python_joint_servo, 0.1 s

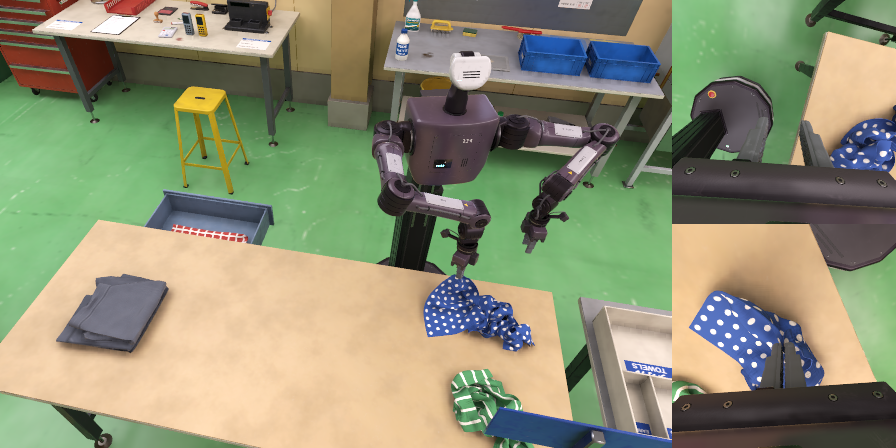R joints 91 9 -109 102 -72 -11 136, 401 16 926, 14 -1 -99, -72 68 -11, 2. L joints 90 81 -104 136 -78 -13 43, 319 290 961, 6 0 -100, 98 -18 6, 36. Torso joints 800. Base. Camera 1354 -541 2217, -69 8 -72, 10 99 1
right.servo_j([1.591, 0.157, -1.898, 1.786, -1.263, -0.191, 2.370])
right.gripper.move(0.002)
left.servo_j([1.573, 1.417, -1.813, 2.367, -1.361, -0.220, 0.747])
left.gripper.move(0.036)
torso.move(0.800)
base.move(0.000, 0.000, 0.000)

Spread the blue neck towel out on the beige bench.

right.servo_j([1.790, 0.134, -1.931, 1.875, -1.246, -0.105, 2.400])
right.gripper.move(0.004)
left.servo_j([1.583, 1.420, -1.806, 2.374, -1.374, -0.208, 0.753])
torso.move(0.795)
